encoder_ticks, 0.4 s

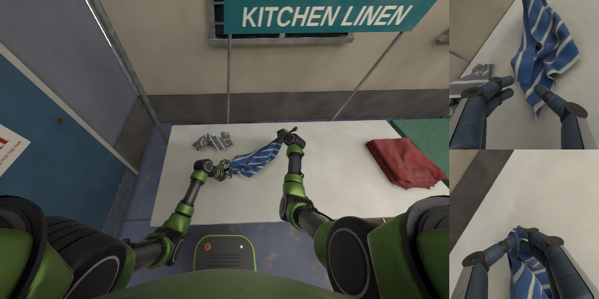R joints 16 20 73 34 -40 101, 734 -393 901, 48 -33 -82, -77 -60 -21, 0, tips 0 -17 142, 12 -4 144, -12 -4 143. L joints -17 2 90 37 -81 15, 548 -31 855, 64 -47 -60, -76 -40 -50, 32, tips 0 25 146, 12 -24 146, -12 -24 146. Torso joints 683. Base. Head 0 55. Camera 106 -1 1678, 57 0 -82, 0 -100 0
2230,2281,2878,2440,1588,3202,0,0,-17,142,12,-4,144,-12,-4,143,1851,2069,3074,2466,1129,2223,32,0,25,146,12,-24,146,-12,-24,146,683,0,0,2048,2048,2674

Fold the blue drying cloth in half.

2230,2281,2878,2440,1588,3203,0,0,6,130,12,-23,131,-12,-22,132,1804,2122,3037,2321,1090,2150,31,0,25,146,12,-23,146,-12,-23,146,683,0,0,2048,2048,2672
